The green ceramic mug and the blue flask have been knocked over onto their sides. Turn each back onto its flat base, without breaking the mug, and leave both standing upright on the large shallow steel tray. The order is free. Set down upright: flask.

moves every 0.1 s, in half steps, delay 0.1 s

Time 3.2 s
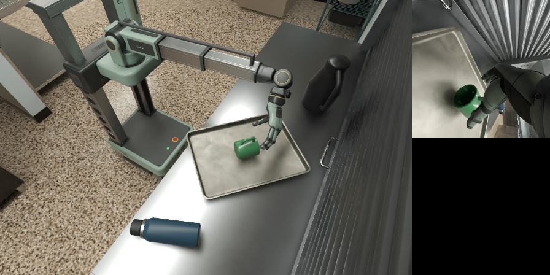C555 R551696387443581485526500403096t515488623i521606624m504606625r487607622e548654434

R451570482
R456560487
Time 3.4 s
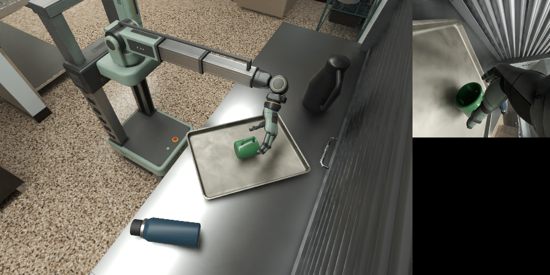C555 R548702386443581485526500403096t515488623i521606624m504606625r487607622e545659432

R465548491
R475534493
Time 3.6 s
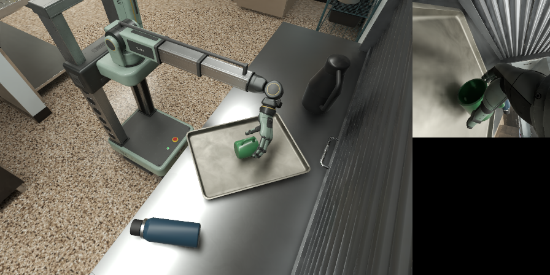C555 R544707384444581485526500403096t515488623i521606624m504606625r487607622e542664431

R485520495
hold
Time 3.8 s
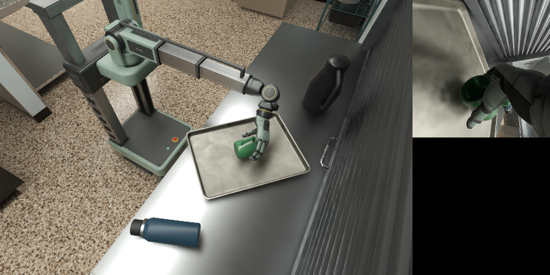C555 R542710384444581484526500404096t515488623i521606624m504606625r487607622e540666431

R496504499
hold
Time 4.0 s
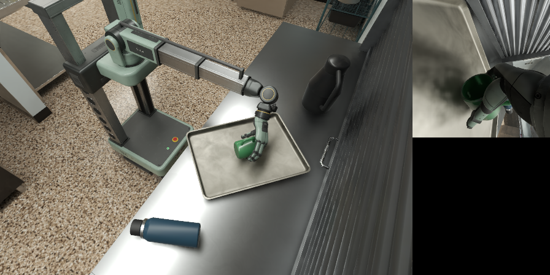C555 R541711384444581484526500404096t515488623i521606624m504606625r487607622e539667431

hold
hold
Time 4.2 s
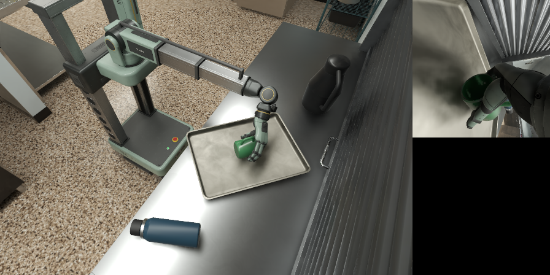C555 R541711384444581484526500404096t515488623i521606624m504606625r487607622e539668431

Ri500499501m500498500r500498500
Ri500495501m500495500r500495500
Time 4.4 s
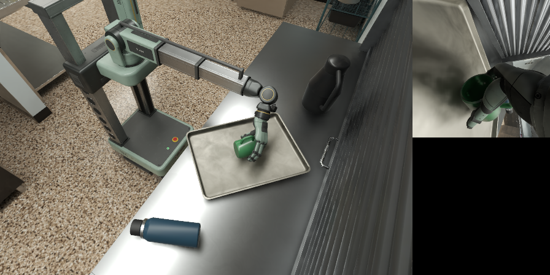C555 R541711384444581484526500404096t515488623i521606624m504606625r487607622e539668431

Ri500495501m500495500r500495500
Ri500494501m500495500r500495500
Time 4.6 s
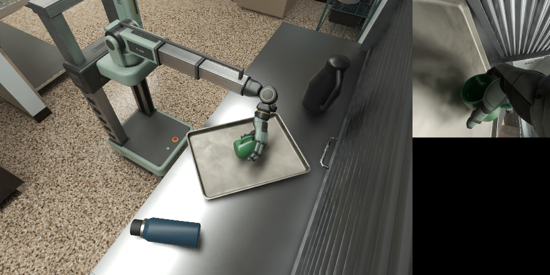C555 R541711384444581484526500404096t515488623i521602625m504603625r488603622e539668431

Ri500494500m500495500r500495500
Rm500495500r500495500
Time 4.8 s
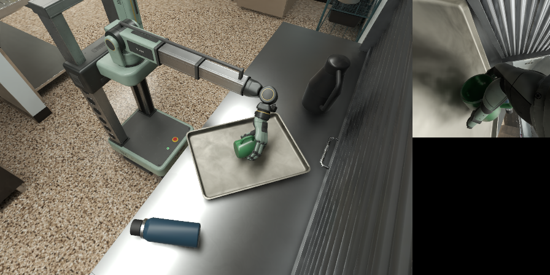C555 R541711384444581484526500404096t515488623i521598626m504600625r488600622e539668431

Ri500496500m500495500r500495500
Ri500495500m500495500r500495500
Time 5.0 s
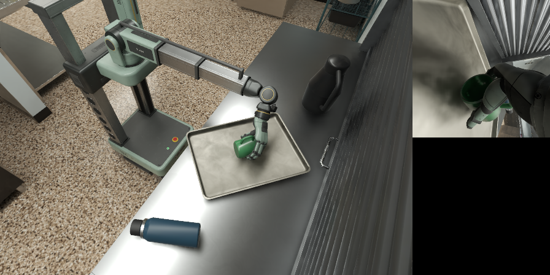C555 R541711384444581484526500404093t515488623i521595625m504597625r488597622e539668431

Ri500495500m500495500r500495500
Ri500496500m500495500r500495500
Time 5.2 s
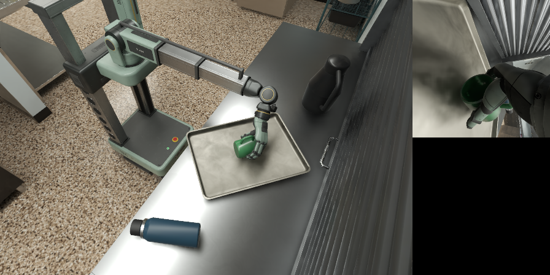C555 R541711384444581484526500404090t515488623i521592625m504594625r488593622e539668431

Ri500495500m500495500r500495500
Ri500495500m500495500r500495500
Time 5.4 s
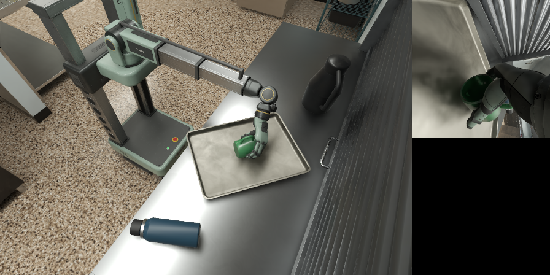C555 R541711384444581484526500404087t515488623i521589625m504590625r488590622e539668431

Ri500495500m500495500r500495500
Ri500495500m500495500r500495500
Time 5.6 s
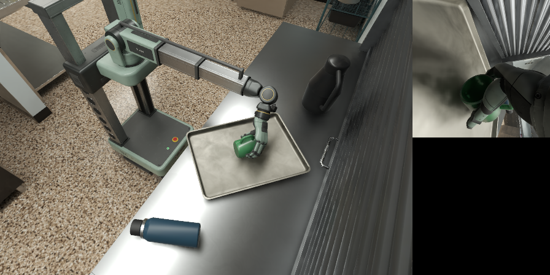C555 R541711384444581484526500404084t515488623i521586625m504588625r488587622e539668431

Ri500495500m500495500r500495500
Rt500505502i501500500m499500500r500495500
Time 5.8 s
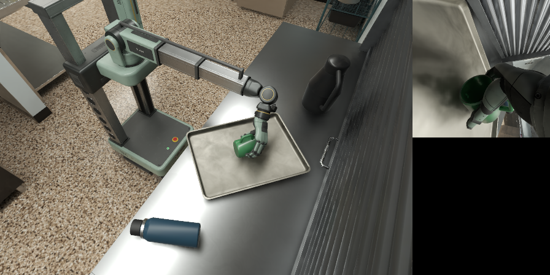C555 R541711384444581484526500404082t515487623i521583625m504585625r488584622e539668431

Rt500519504i500494499m500498499r500499500
Rt500532505i500487499m500494499r500497500
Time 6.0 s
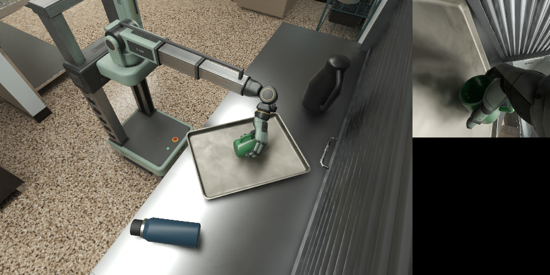C555 R541711384444581484526500404080t515489623i521583625m504585625r488583622e539668431

R498498498t501538502i499480497m501489498r500495499
R496484497502502498500t501532501i499478497m501487498r500493499
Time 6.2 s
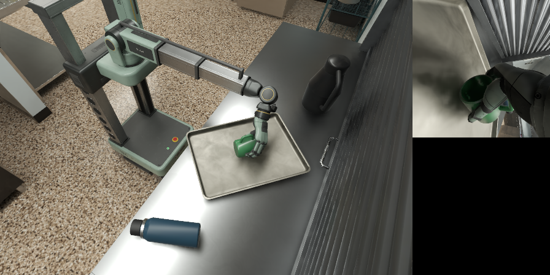C555 R541711384444581484526500404072t515498626i521583625m504585625r487584622e539668431

R489470492503500494500r501493499
R474458485505500485500t499530501
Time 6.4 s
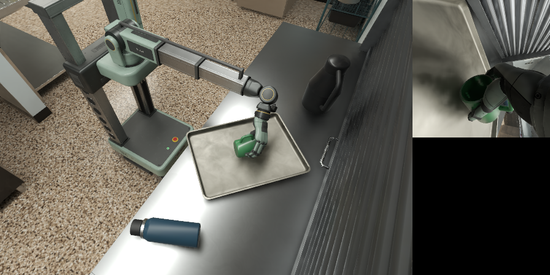C555 R541711383444581485526500403070t516499626i521583625m504585625r487583621e538667431

R456454477507500475500r501494500
R443456470509500463500
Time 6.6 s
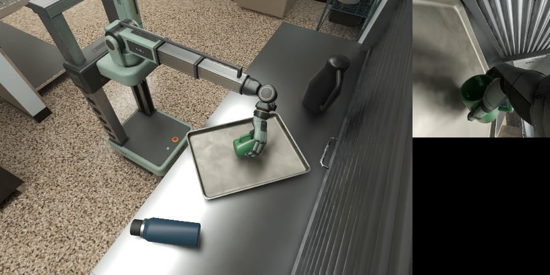C555 R540708382447583486526500403070t517499626i521583625m505584625r488581621e537665430

R435464467511500455500r500495500
R435474467512500449500
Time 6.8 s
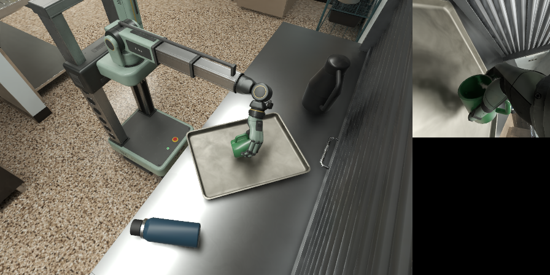C555 R536705380454588488526500403070t515499626i521583625m505584625r488578621e530660428

R439478470513500445500i499477497r500501500
R444484473515500446500
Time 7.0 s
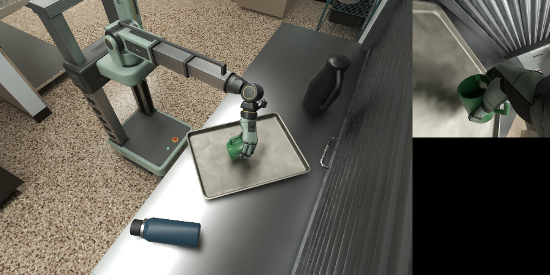C555 R531703378466594491526500403069t515499626i521583625m505584625r488576621e521657425

R448484474515500446500
R452486476515500446500t501528501i500477496
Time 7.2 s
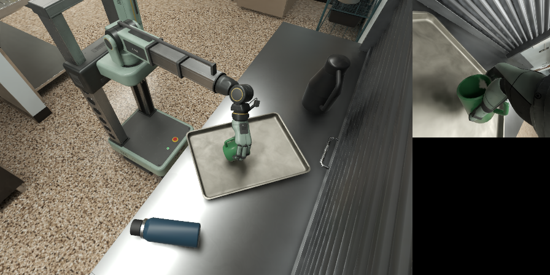C555 R528703376480598495526500404069t514499626i521583626m505584625r488578621e511655422

R454486477513500445500r500499500
R455488479513500445500
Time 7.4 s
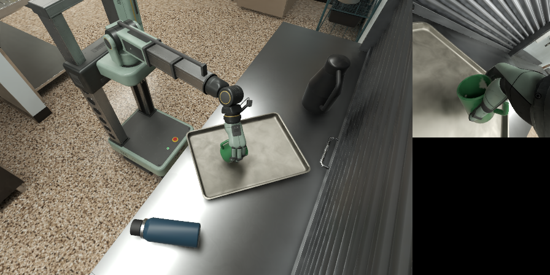C555 R525702374494600499526500404069t514499626i521583625m505584625r488578621e502653419

R457490479513500445500
R459490480515500446500m499489498r500501500
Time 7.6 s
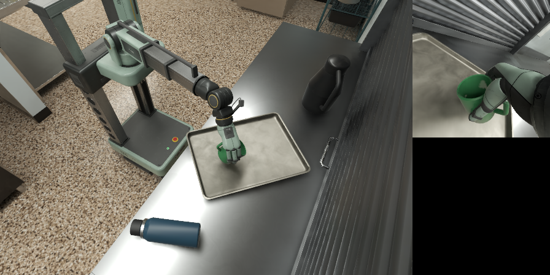C555 R522701373508600502527500404069t514499626i521583625m505584625r488578621e493653417

R459492480515500446500
R461492480515500446500
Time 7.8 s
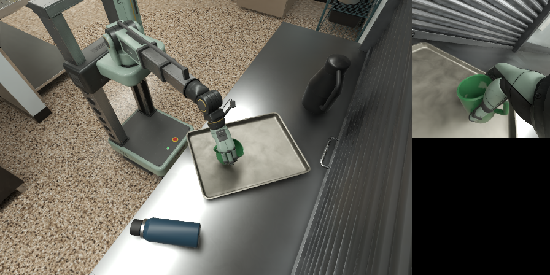C555 R520701372521598506527500404069t514499626i521583625m504584625r488578621e484654414

R463492481515500446500t502528501r500499500
R465494483515500446500
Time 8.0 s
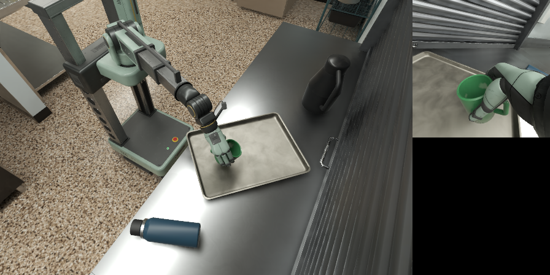C555 R517700370535593510527500404069t514499626i521583625m504584625r488578621e476656412

R465494483515500446500
R467496483514502448500r500501500
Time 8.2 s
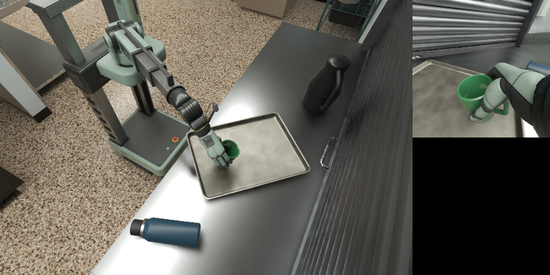C555 R515700369547587513527500404069t514499626i521583625m504584625r488578621e469658410

R469498484514502448500
R472500486511502453500
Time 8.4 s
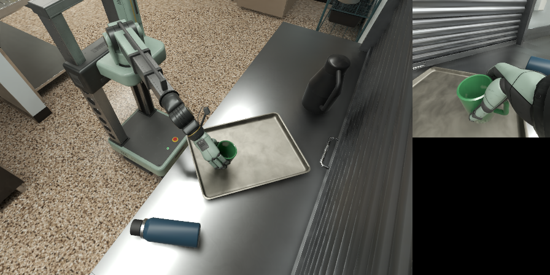C555 R513699368558579516527500404069t514499626i521583625m504584625r488578621e462661408

R476506489510500459500t503527501r500499500
R482512490508500469500
